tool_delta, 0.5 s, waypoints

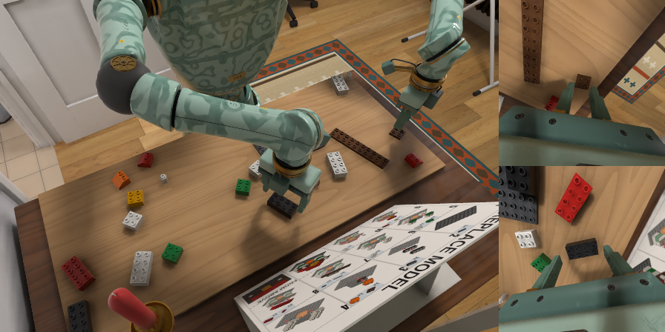R 77 629 357, 0 100 0, 81 0 -58, 78. L 388 625 574, 0 100 -1, 65 1 76, 29. Base. Camera 1470, 0 82 57, 100 0 0

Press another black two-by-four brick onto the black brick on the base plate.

R500500500 L498502503500500498500 B500500500
